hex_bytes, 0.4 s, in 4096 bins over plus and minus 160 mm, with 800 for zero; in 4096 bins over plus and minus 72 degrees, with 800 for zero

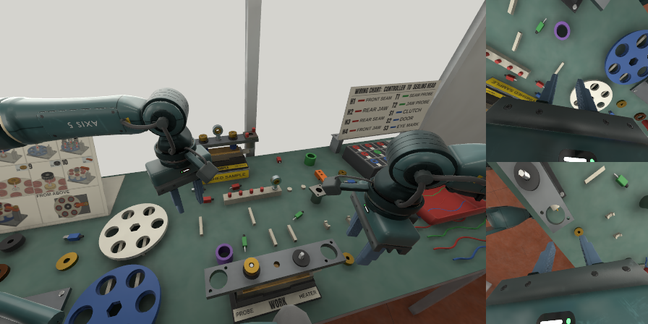R 226 355 204, 0 100 1, 12 -1 99, 48. L -118 326 287, 0 100 1, -81 0 -58, 35. Base. Camera 482, 0 60 80, 100 0 0

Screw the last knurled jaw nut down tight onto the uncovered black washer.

74095CA188078047329167F468983E7FC7FD50AADC800800800
